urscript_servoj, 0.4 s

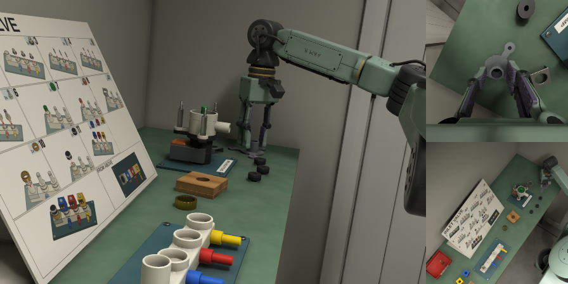R joints 97 100 -80 75 -83 102 -150, 534 -511 35, 0 0 -100, 77 64 0, 40. Torso joints 562. Base. Camera 410 593 261, 19 -96 -21, -97 -22 10
servoj([1.6915, 1.7463, -1.3914, 1.3037, -1.4482, 1.7872, -2.6263])
rq_move(169)
set_torso([0.562])
set_base([0.000, 0.000, 0.0000])

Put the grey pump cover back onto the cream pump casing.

servoj([1.6946, 1.7402, -1.3961, 1.3103, -1.4524, 1.7809, -2.6240])
rq_move(209)
